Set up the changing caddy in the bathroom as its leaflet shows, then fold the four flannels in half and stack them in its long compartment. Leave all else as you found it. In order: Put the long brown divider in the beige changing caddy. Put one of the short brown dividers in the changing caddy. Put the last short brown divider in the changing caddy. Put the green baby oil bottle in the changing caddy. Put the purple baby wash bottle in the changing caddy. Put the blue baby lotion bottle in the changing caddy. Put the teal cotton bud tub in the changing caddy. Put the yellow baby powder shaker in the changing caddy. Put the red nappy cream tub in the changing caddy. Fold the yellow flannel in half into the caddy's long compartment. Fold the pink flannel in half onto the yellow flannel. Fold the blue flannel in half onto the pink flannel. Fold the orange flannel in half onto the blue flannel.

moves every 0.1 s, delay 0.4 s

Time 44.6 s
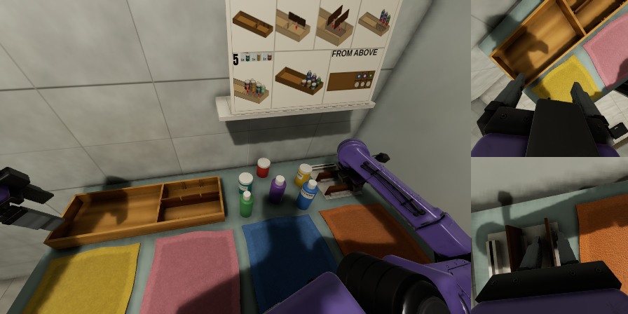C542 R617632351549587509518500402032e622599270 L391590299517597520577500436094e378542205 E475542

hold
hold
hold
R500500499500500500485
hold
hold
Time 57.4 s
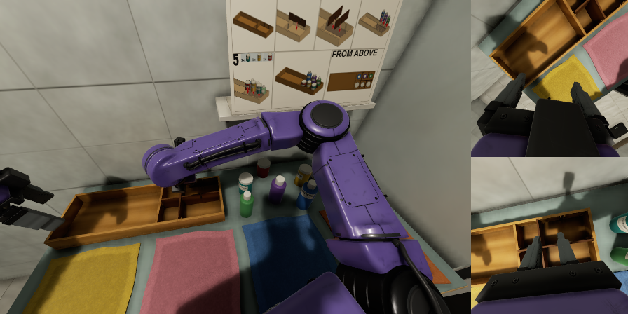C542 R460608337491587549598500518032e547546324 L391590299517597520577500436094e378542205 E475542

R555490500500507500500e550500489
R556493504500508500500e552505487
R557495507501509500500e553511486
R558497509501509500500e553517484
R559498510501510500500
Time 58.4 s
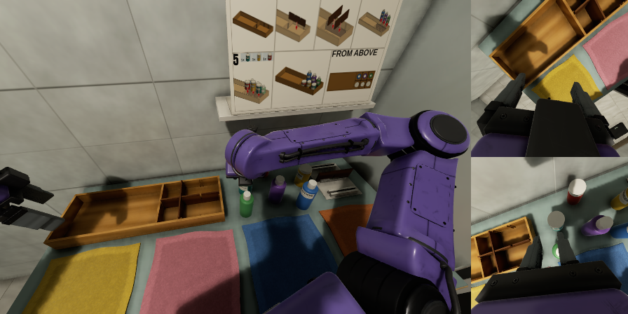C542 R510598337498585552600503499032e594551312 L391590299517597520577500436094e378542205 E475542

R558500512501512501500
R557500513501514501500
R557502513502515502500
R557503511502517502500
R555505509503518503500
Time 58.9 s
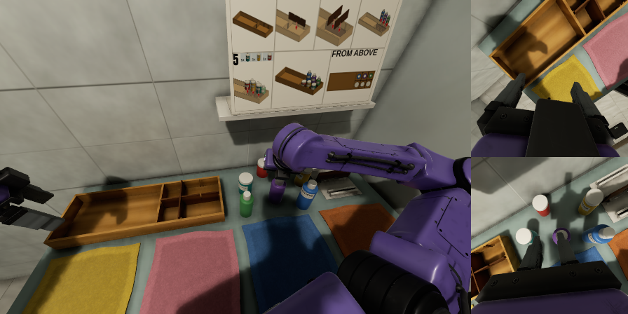C542 R536597342505585553598505483032e614571298 L391590299517597520577500436094e378542205 E475542

R552506508503519503500
R548506508503520504500
R544506509503520504500
R541507508504520504500
R539507508504519504500
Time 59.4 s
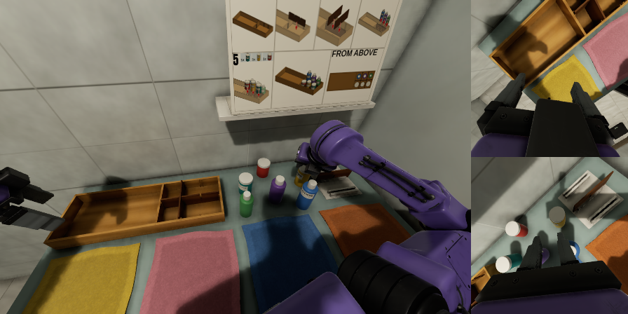C542 R562598347514583553590511459032e620592283 L391590299517597520577500436094e378542205 E475542

R539507507503519504500
R538507507503519504500
R537507507503519505500
R537507507504519505500
R537508508503519504500
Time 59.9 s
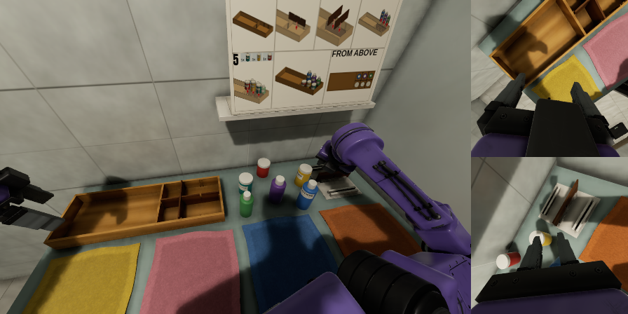C542 R581601351524582552572520434032e620601274 L391590299517597520577500436094e378542205 E475542

R537509509503519504500
R536512511502519503500
R535515513501519503500
R529520516498517501500
R522524519495514500500
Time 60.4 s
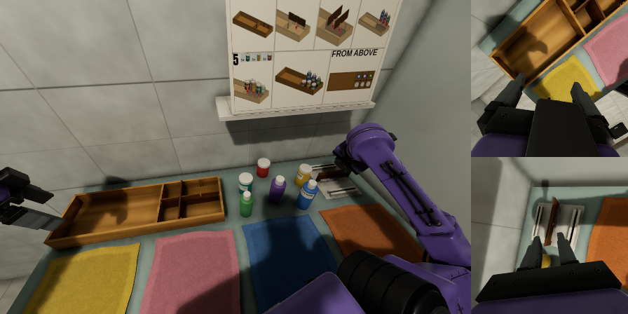C542 R598605354533582547547529417032e620605270 L391590299517597520577500436094e378542205 E475542

R515526521493510498500
R510526522493508498500
R506526519492506498500
R504524515492504498500
R502523509491502498500e498487517
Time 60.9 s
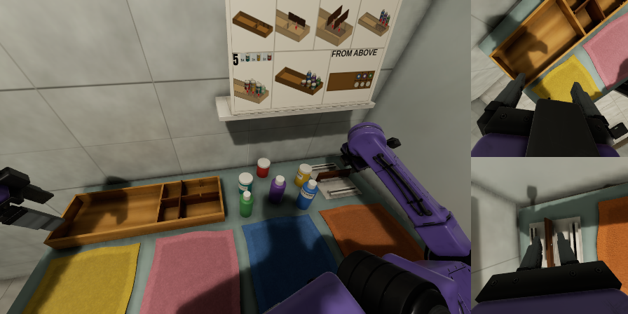C542 R611615362542584533524525406032e620601273 L391590299517597520577500436094e378542205 E475542

R501522504491501498500
R501520501491501498500
R501518500491500498500
R500514499493500499500
R499511499495500499500
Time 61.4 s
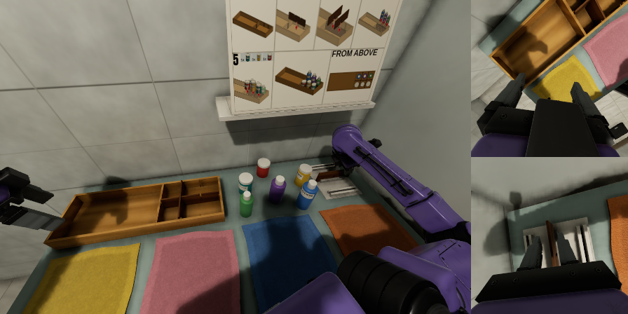C542 R613626368547586518518511402032e620593282 L391590299517597520577500436094e378542205 E475542

hold
hold
hold
R500500500500500500492
hold
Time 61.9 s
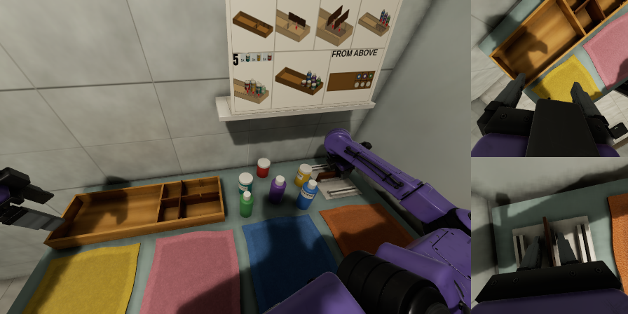C542 R613633368549586509517500402032e619589286 L391590299517597520577500436094e378542205 E475542

R500500500500500500485
hold
R500499500500500500495
R500499500500500500495
hold
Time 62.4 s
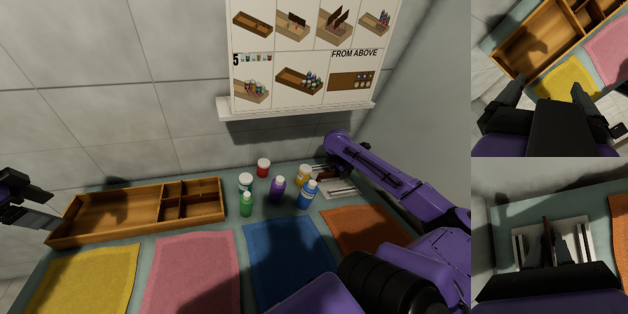C542 R613633368549586509517500402009e619589286 L391590299517597520577500436094e378542205 E475542

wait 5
R500497500
R500493500
R500487500501499500500
R500482499502499501500
R499477497504498502500
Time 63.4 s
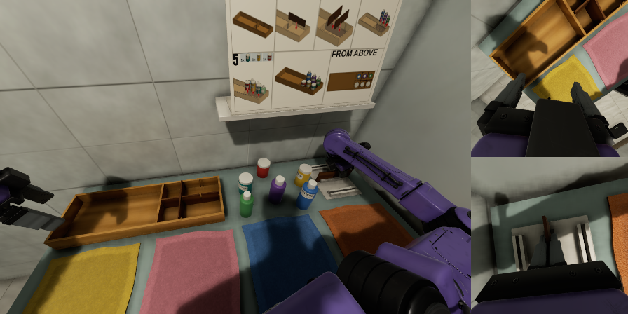C542 R613633368549586509517500402009e619589286 L391590299517597520577500436094e378542205 E475542

R499474494507497502500
R499470490510495503500
R499467487511493504500
R498463485513492504500e499529476
R497461484514491504500
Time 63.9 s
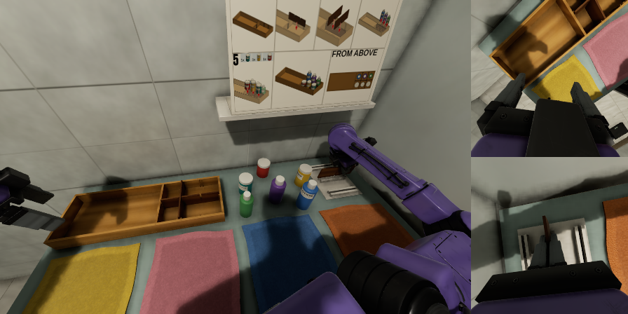C542 R613624367547587515520506402009e620591283 L391590299517597520577500436094e378542205 E475542

R492462484513489504500
R486464484511486503500
R477471485507483501500
R469478486504481498500
R464486488500481496500e500501500
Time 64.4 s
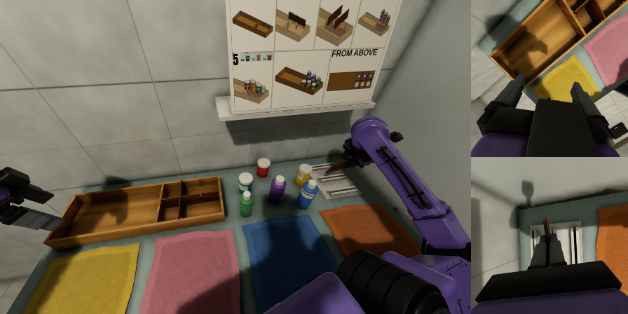C542 R612607360538584539532527409009e619604273 L391590299517597520577500436094e378542205 E475542

R462491490498481496500
R461494491496481495500
R461496492496481495500
R461497492496481494500
R461498492495481494500
